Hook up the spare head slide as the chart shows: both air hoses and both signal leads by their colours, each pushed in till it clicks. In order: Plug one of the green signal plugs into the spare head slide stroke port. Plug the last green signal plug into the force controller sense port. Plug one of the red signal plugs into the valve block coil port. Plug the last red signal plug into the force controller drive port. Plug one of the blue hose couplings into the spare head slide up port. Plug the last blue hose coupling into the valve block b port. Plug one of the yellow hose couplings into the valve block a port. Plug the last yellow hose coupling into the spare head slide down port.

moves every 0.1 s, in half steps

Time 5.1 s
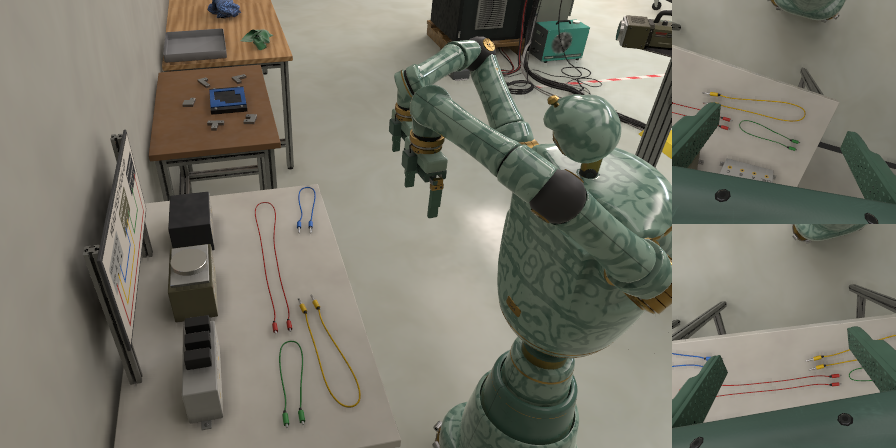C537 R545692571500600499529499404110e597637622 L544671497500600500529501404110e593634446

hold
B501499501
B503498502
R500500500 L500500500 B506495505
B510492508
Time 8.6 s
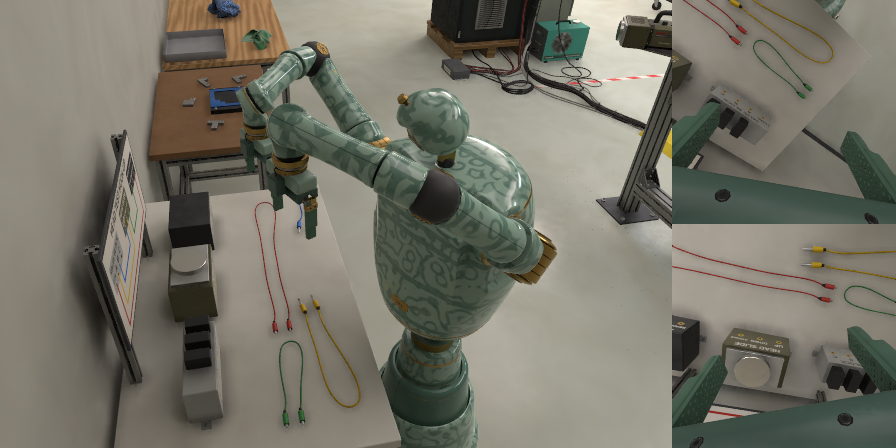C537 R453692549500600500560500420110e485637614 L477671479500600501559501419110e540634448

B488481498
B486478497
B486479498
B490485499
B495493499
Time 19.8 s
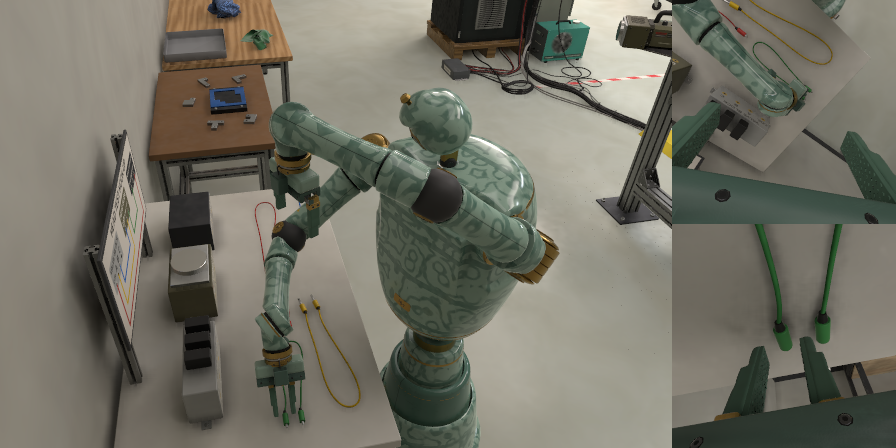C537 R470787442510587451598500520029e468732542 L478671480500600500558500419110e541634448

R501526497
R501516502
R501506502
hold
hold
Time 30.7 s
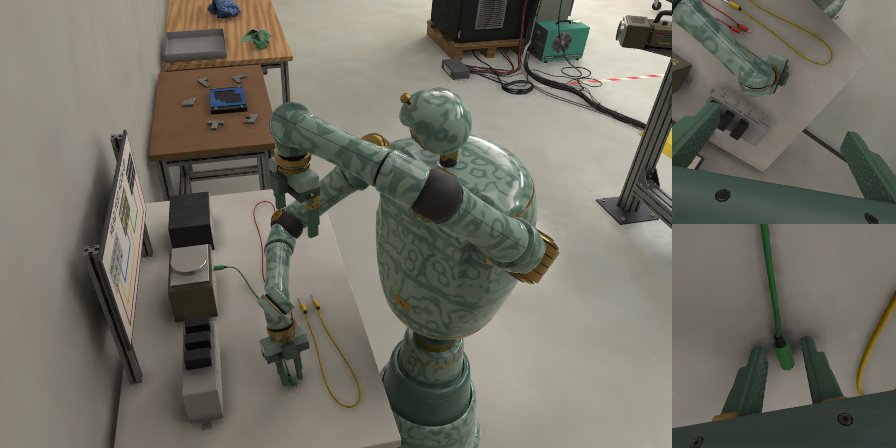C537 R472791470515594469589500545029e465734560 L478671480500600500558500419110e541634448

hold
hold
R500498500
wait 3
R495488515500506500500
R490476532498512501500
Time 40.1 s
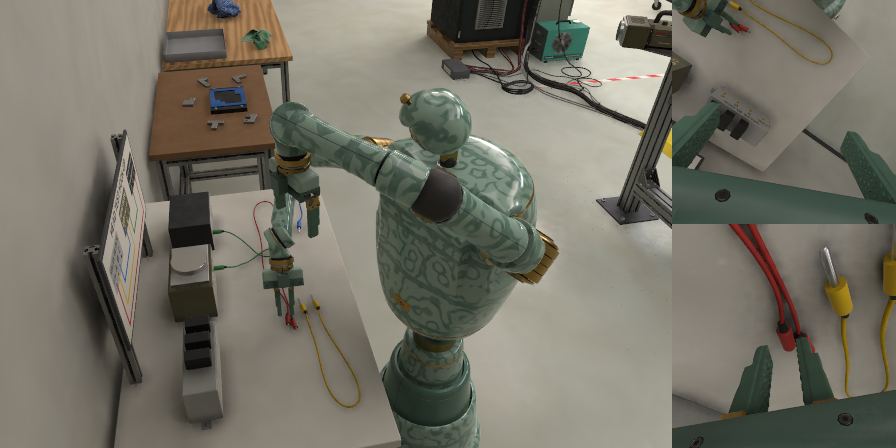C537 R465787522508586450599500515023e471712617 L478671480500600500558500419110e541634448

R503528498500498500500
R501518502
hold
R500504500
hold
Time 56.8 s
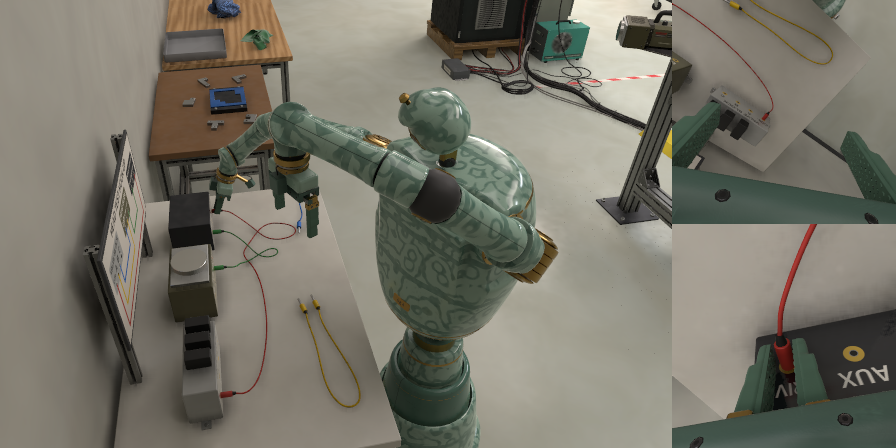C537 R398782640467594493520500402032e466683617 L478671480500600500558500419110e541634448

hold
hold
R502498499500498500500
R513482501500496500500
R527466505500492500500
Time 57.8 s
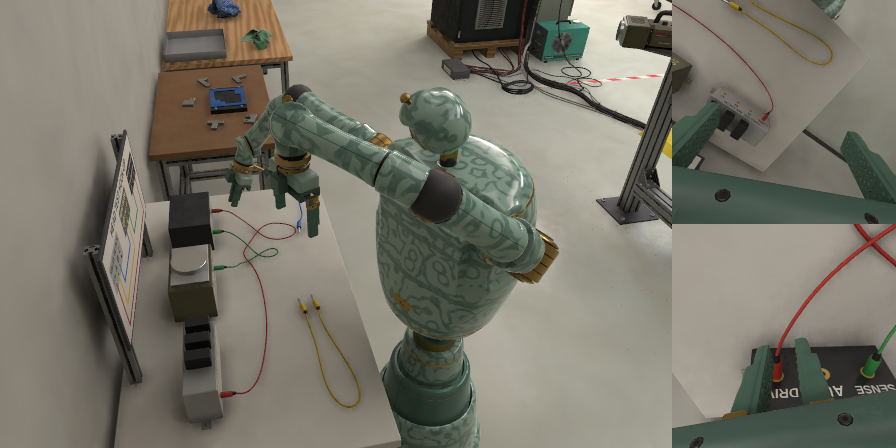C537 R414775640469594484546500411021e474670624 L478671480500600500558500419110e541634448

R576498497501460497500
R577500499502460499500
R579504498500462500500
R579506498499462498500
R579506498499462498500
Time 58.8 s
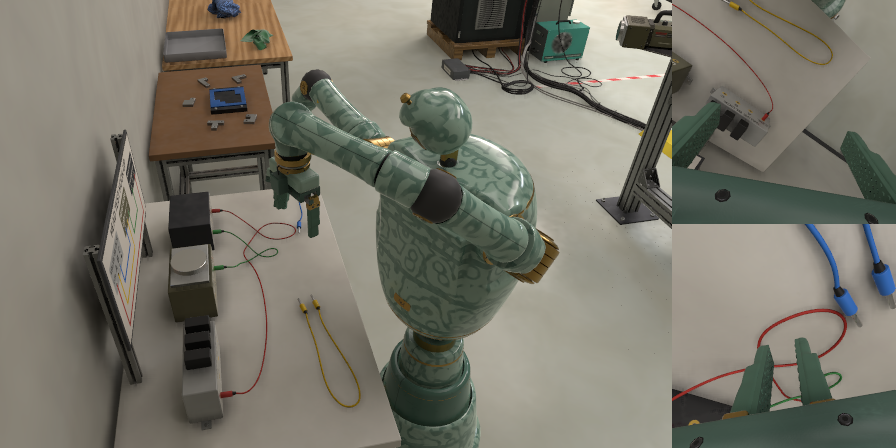C537 R454779638487594468593500463021e487663631 L478671480500600500558500419110e541634448

R566512496499462498500
R560514498500464500500
R553512498502466499500
R532508499502478499500
R512502500
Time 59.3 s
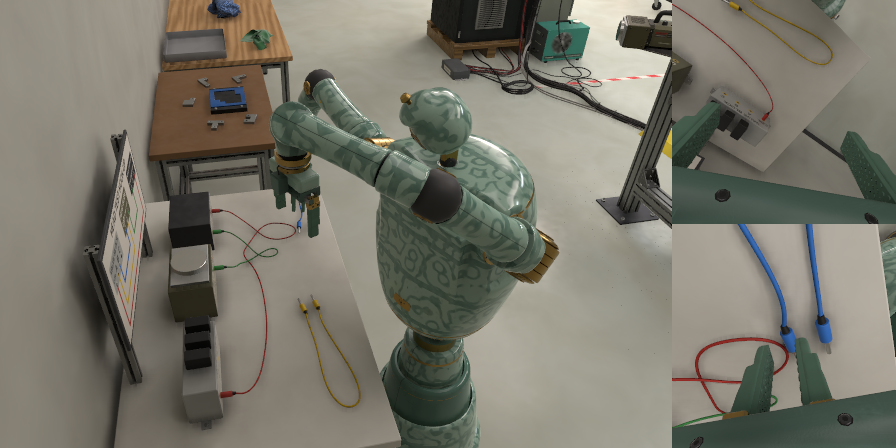C537 R468782637497594466600500492021e489664632 L478671480500600500558500419110e541634448

hold
hold
R500506486500494500500
R499514472500488500500
R500520469500486500500
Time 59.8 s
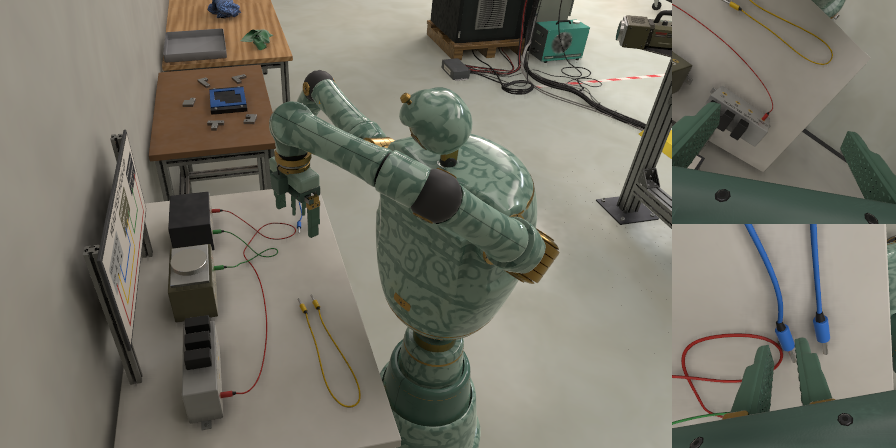C537 R468784634499594466600500498021e488664632 L478671480500600500558500419110e541634448

R501522476500488500500
R500532486
R501540494
R500528500
R500510500
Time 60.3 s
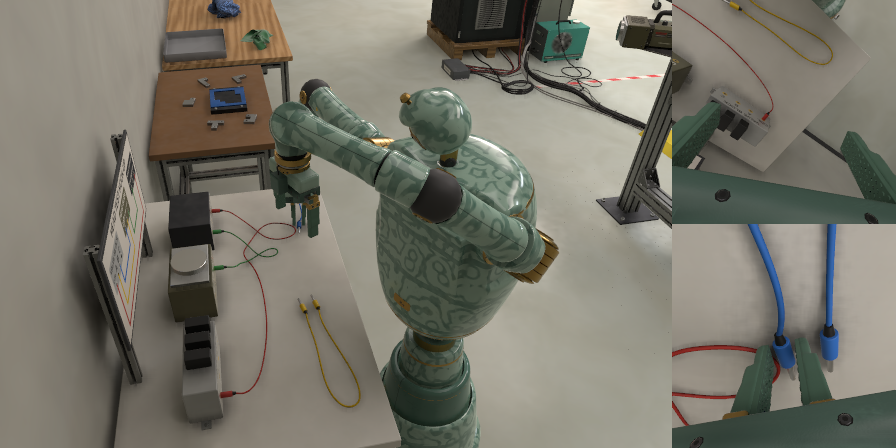C537 R469791631501594465600500502021e486671632 L478671480500600500558500419110e541634448

hold
hold
hold
R500500500500500500479
hold
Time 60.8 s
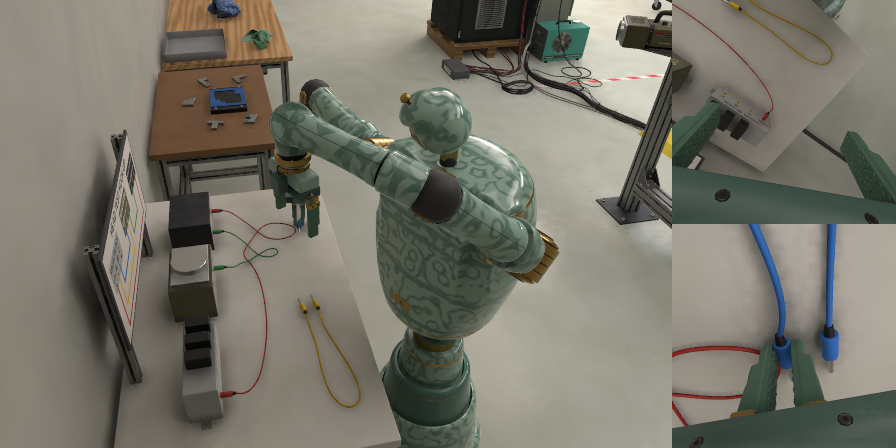C537 R469791631501594465600500502014e485671632 L478671480500600500558500419110e541634448

hold
hold
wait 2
R495486484500508500500
R489472467500518500500
R483468447500528500500
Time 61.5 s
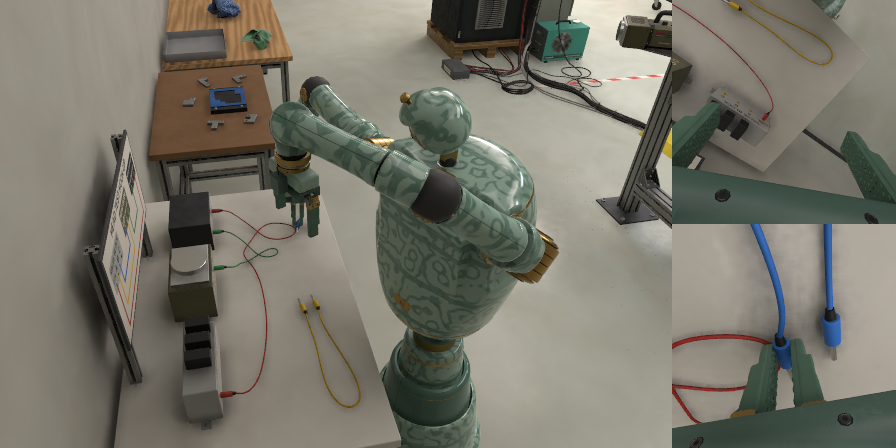C537 R467789628499594466600500496013e486668632 L478671480500600500558500419110e541634448

R478474431500534500500
R472478418498538501500
R470480415498538501500
R469482409498538501500
R470484403498538501500
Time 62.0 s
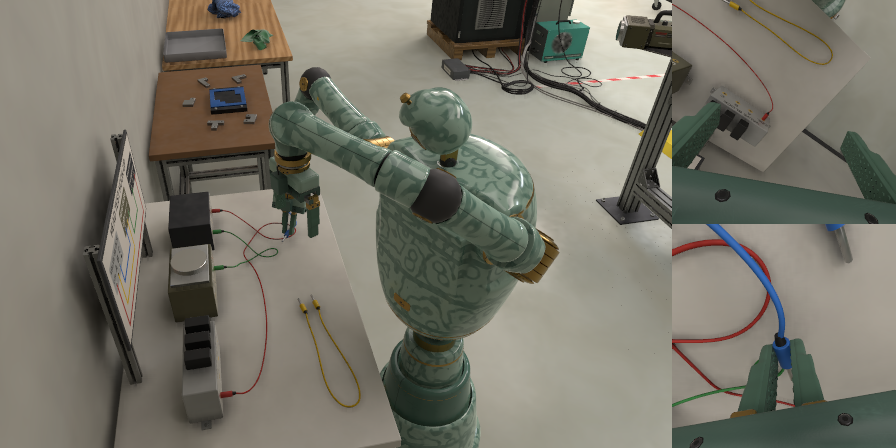C537 R460783607487594468593500463013e485661629 L478671480500600500558500419110e541634448

R468486400498538501500
R468488400500538500500
R465490399500536500500
R463492400498536501500
R465494399498536501500
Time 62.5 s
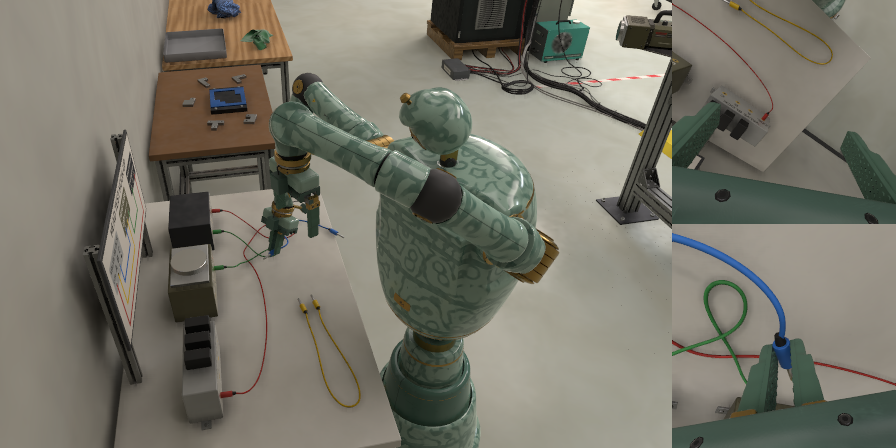C537 R451780580477594475574500433013e480666627 L478671480500600500558500419110e541634448

R463496400498536501500
R462498401498538501500
R462498401501538502500
R462500406501538502500
R461502411501536502500
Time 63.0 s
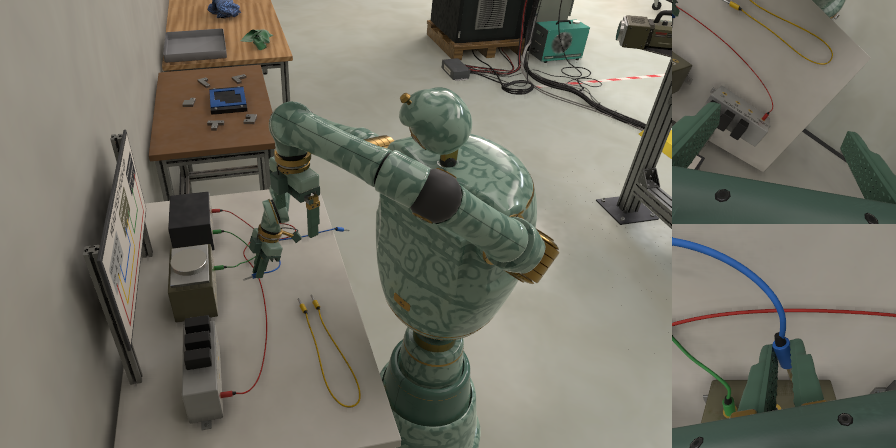C537 R440780554470594484547499412013e475695625 L478671480500600500558500419110e541634448

R462504420501534502500
R464504428501532502500
R471504443501526502500
R477504460501520502500
R487502480
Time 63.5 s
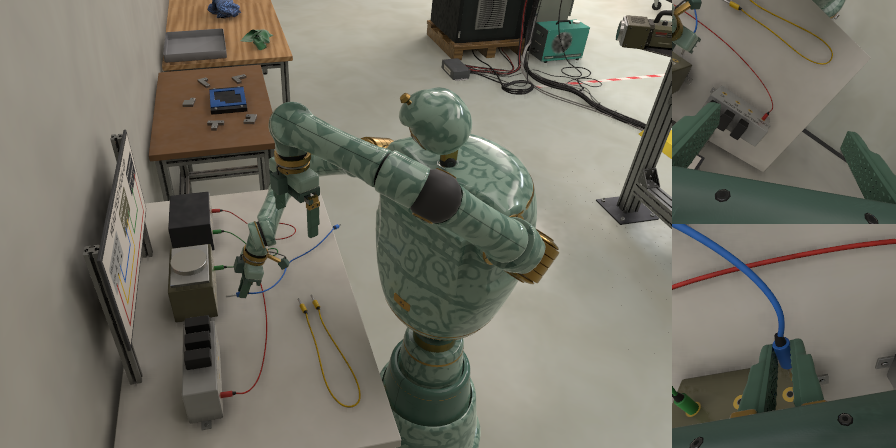C537 R432781536467594492522500402013e470720610 L478671480500600500558500419110e541634448

R496500493499504503500
hold
R501500502500500500500
hold
hold
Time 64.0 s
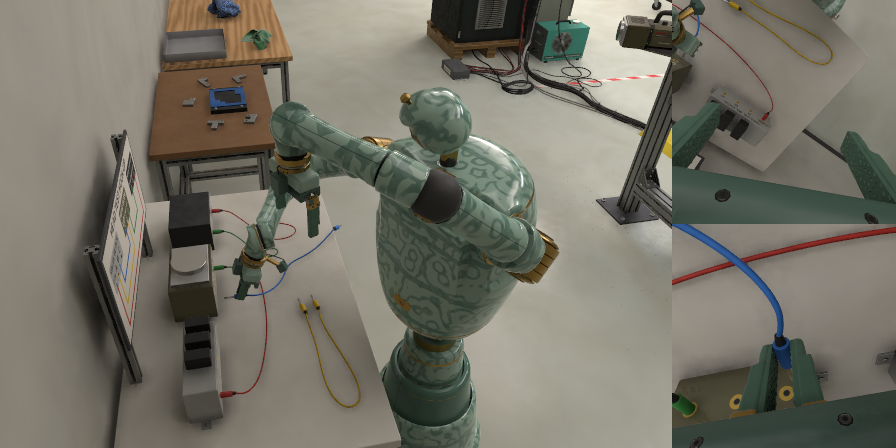C537 R431781535466594493520500402013e470721608 L478671480500600500558500419110e541634448

R486496509500502500500
R472494515
R474496512500502500500
R482500502
R486500497
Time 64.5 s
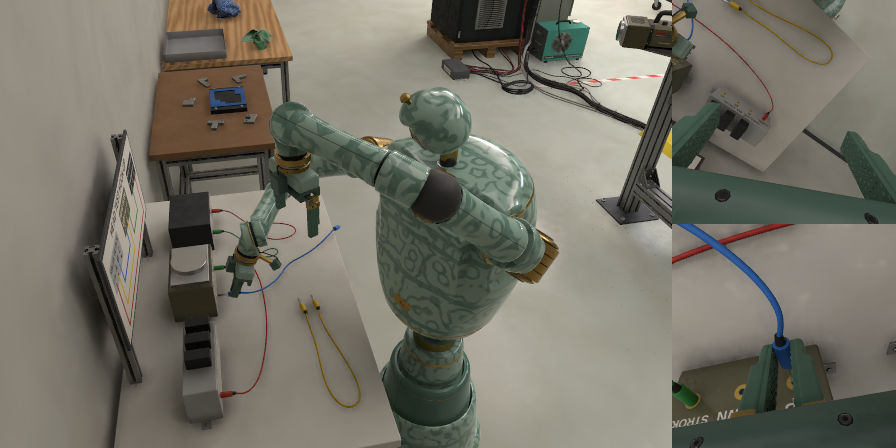C537 R426780537466594493519500402013e470720609 L478671480500600500558500419110e541634448

R483498496501500502500
R476498496
R471498495
R471498495
R468500494
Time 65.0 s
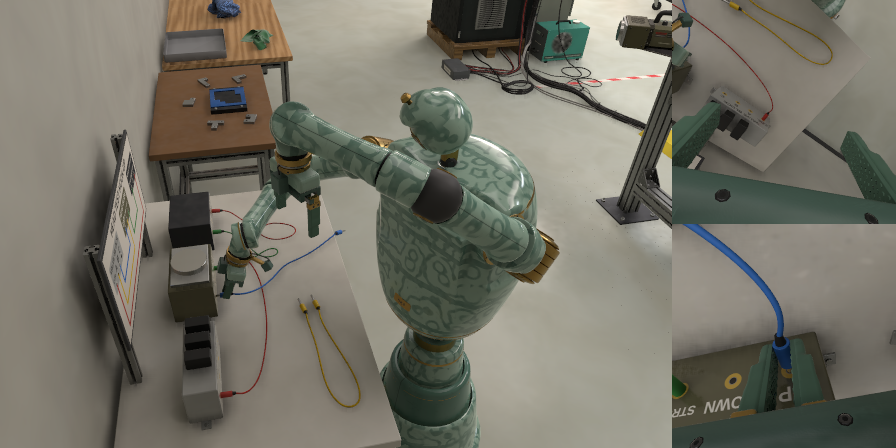C537 R420780536467594494519500402013e468721605 L478671480500600500558501419110e541634448

R469500496
R472500496
R480500498
R486500500
R496500500
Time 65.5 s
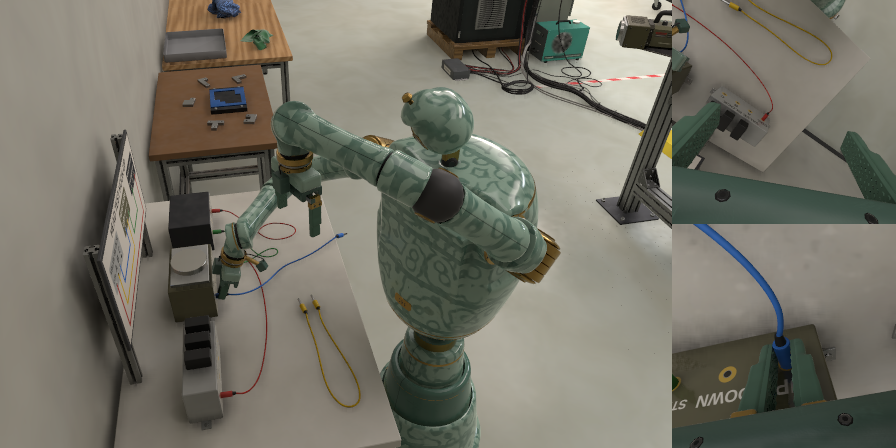C537 R418780535467594494519500402013e467722603 L479671480499600500558501419110e541634448

R504500502
R506500501
hold
hold
R506498501500500500518
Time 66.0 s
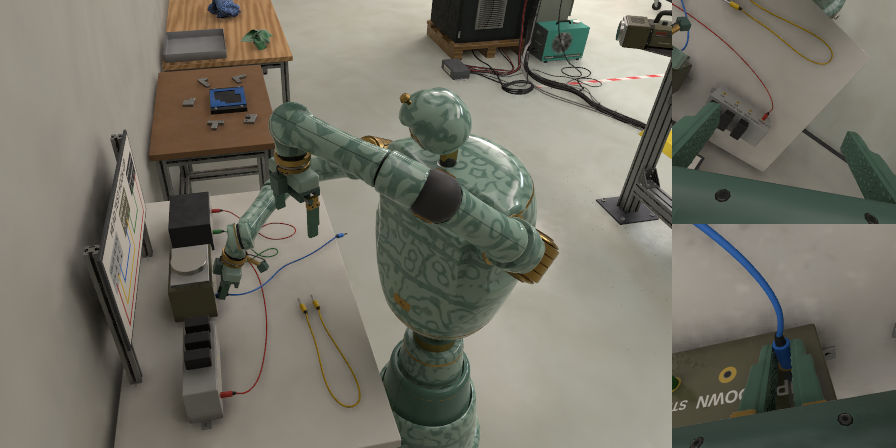C537 R418780535466594494519500402013e468722604 L478671480500600500559500419110e541634448

hold
hold
R500500500
R506488501
R518466505500496500500
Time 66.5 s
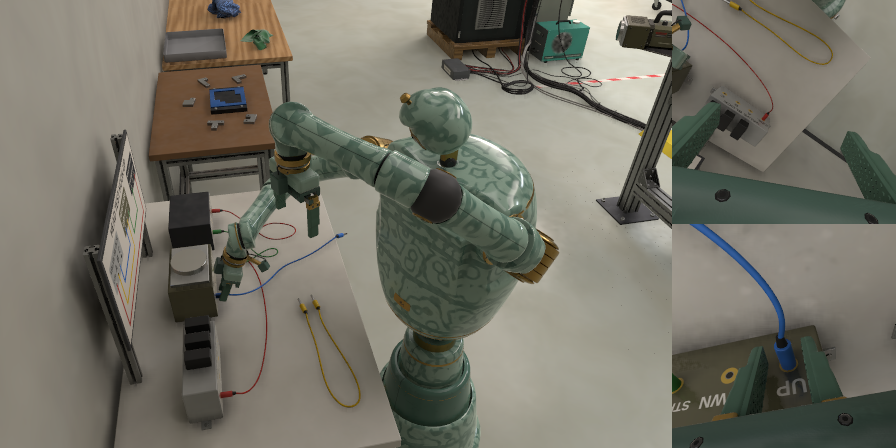C537 R419780536466594494519500402031e468721605 L478671480500600500558500419110e541634448

R521462508
hold
R503496501
hold
hold
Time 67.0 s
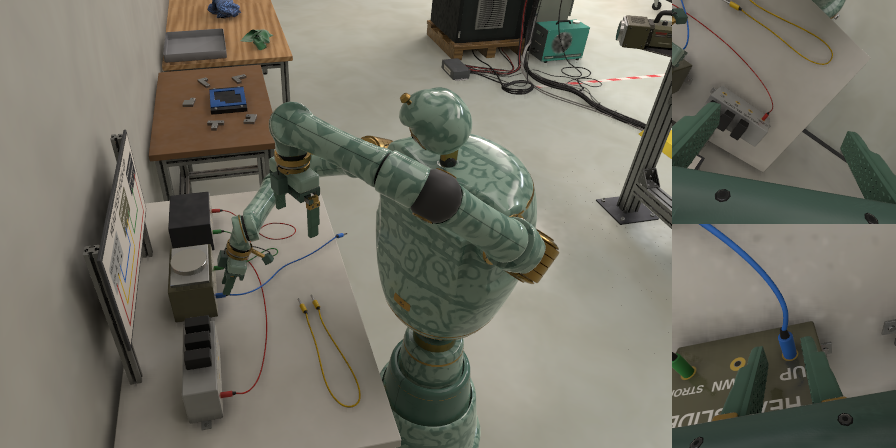C537 R421775537466594493521501402031e468718608 L478671480500600500558500419110e541634448

R503498501
R504496502500496500500
R509488514499484498500
R512482526501470497491
R516482533501462497500
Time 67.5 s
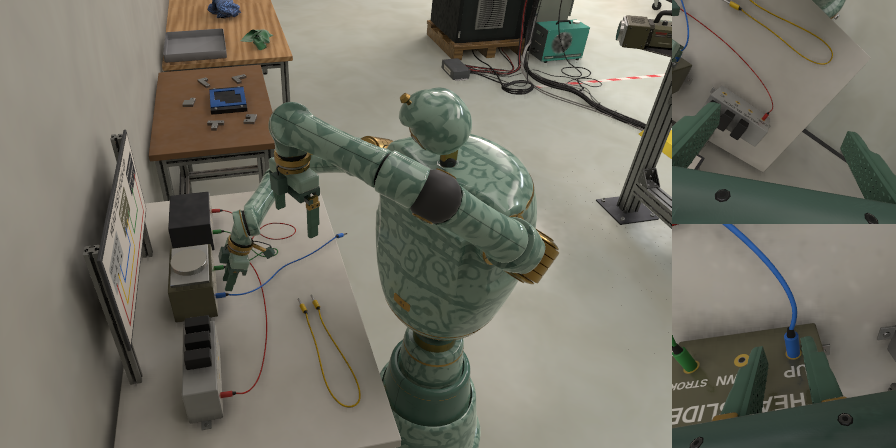C537 R423773539468594489532500405023e469714612 L478671480500600500558501419110e541634448

R517488534502460496500
R519492533502460496500
R520498532502460496500
R523500533502460496500
R524498535502462496500
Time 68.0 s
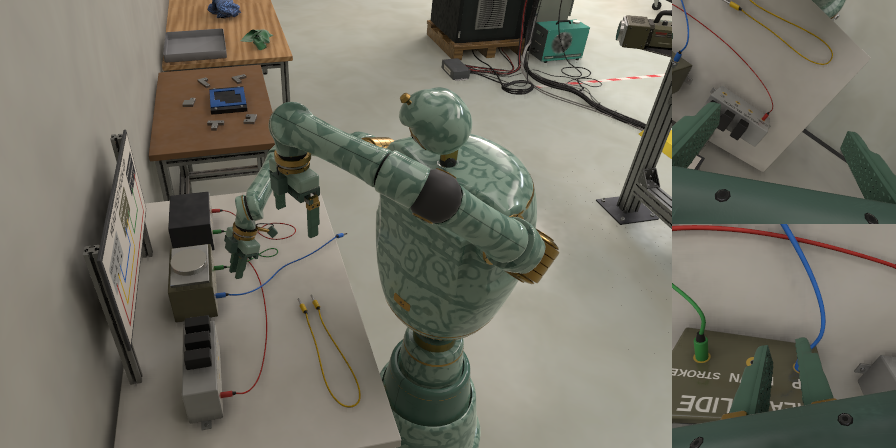C537 R428771548476595481564501423022e472700622 L478671480500600500558501419110e541634448

R524498535504462495500
R524500535504460495500
R526500533504460495500
R527500535504462495500
R527500535504462495500
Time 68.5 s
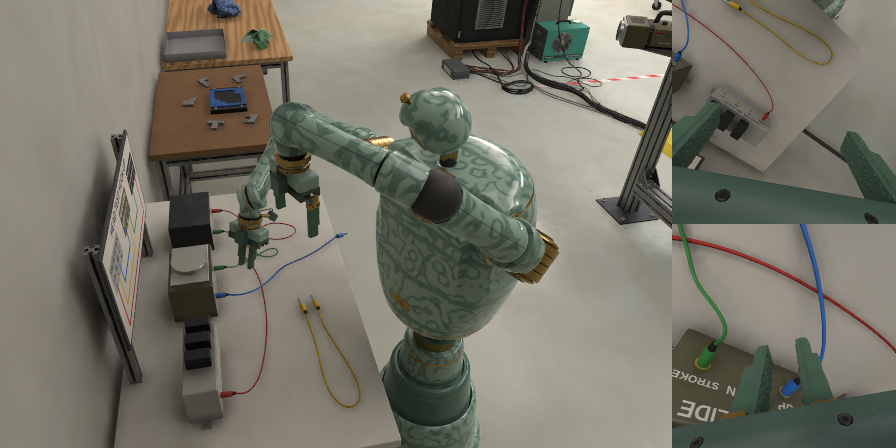C537 R435771558487597477587500451022e475686626 L478671480500600500558500419110e541634448

R527500535505460497500
R527502535507460496500
R530502536507460496500
R531502537506462499500
R531500537506462499500
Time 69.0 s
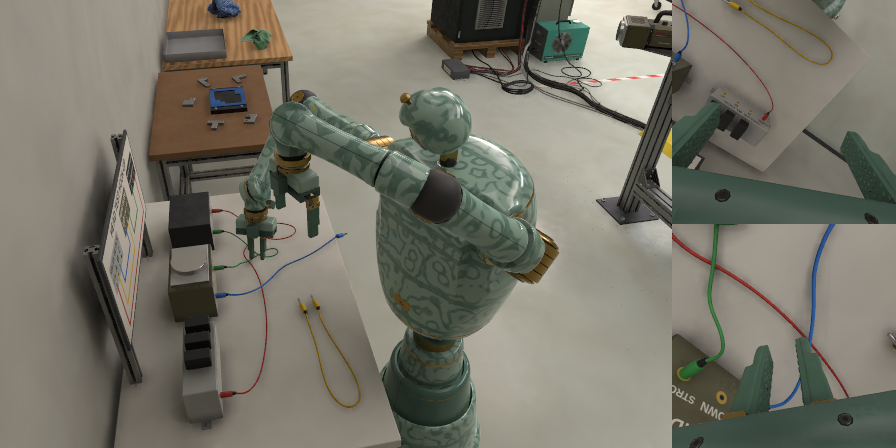C537 R442772567498598479599499485022e477676627 L478671480500600500558500419110e541634448

R529500539506460499500
R530502540506460499500
R532502539506460499500
R533502541506462499500
R533502545507462496500
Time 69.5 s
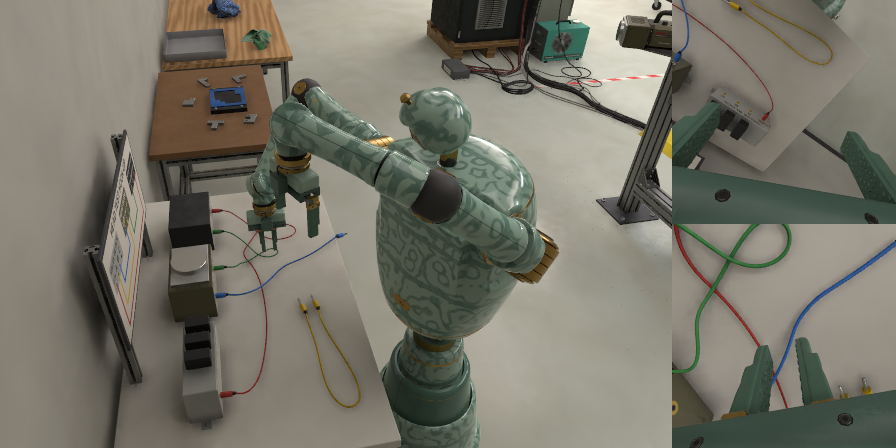C537 R450773578505599485598498522022e480668627 L478671480500600500558500419110e541634448

R534504550508462495500
R534506554507462493500
R535506556509462492500
R536506558509462492500
R537508559511462491500
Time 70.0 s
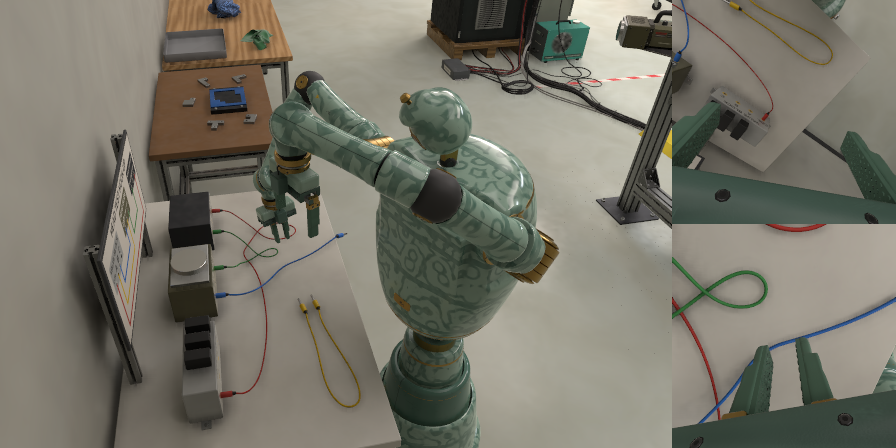C537 R459774592514599495584490554022e482662627 L478671480500600500558500419110e541634448

R536510558514464491500
R538510557515464493500
R538510557515464493500
R537510555513464494500
R538510549513464494500
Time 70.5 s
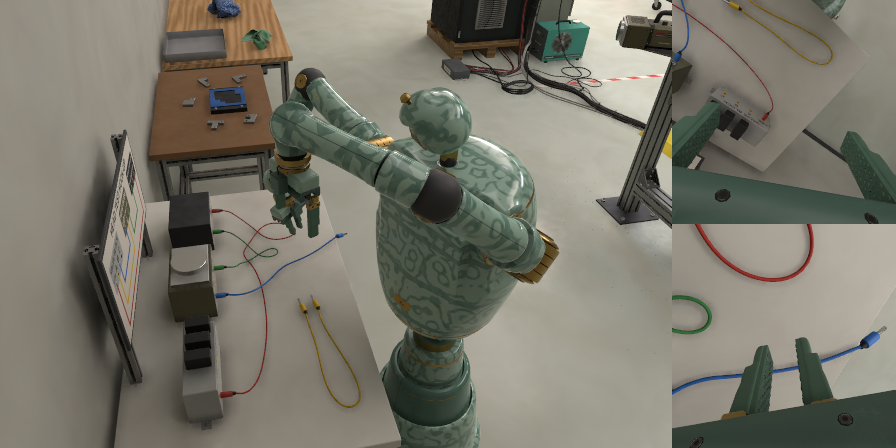C537 R469777607519597513560478577022e482660627 L478671480500600500558500419110e541634448

R539510547514462496500
R538510542513462499500e502502503
R540510537512462500500
R539510532512462500500
R540508527511462503500
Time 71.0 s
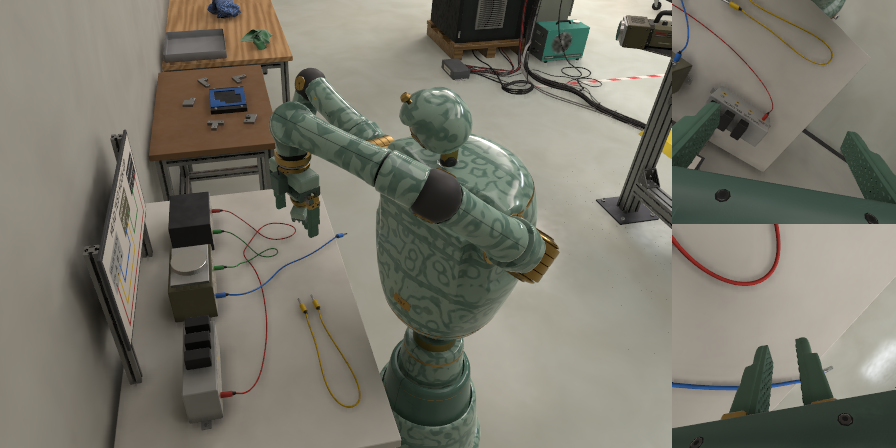C537 R480780618513595530529468590022e482661627 L478671480500600500558500419110e541634448

R539508518508462505500
R539508513505462504500
R539508509503462505500
R536508505501460506500
R535508504501460506500
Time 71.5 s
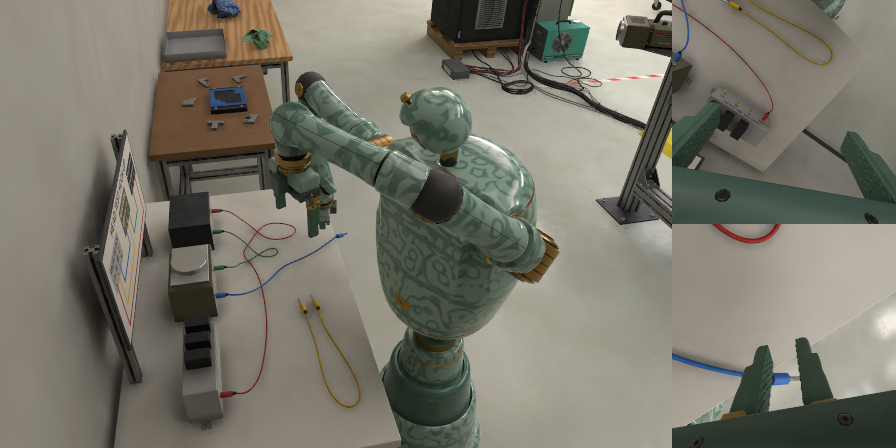C537 R490783621497594535498465594022e482664628 L478671480500600500558500419110e541634448

R534506502501462506500
R537508498500462507500
R536508497500460507500
R535506492497462507500
R532506491497466507500
